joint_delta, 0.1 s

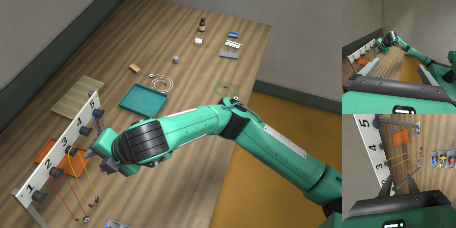R joints 103 14 -62 80 -121 102 145, 708 -36 418, 67 3 -74, -74 -1 -67, 42. L joints 101 46 -28 88 -52 88 -8, 468 239 624, 15 -94 -31, -99 -16 1, 110. Torso joints 468. Base. Camera 399 269 1079, 23 -59 -77, -92 -38 1

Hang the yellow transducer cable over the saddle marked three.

R493535514594522547544527 B500500500
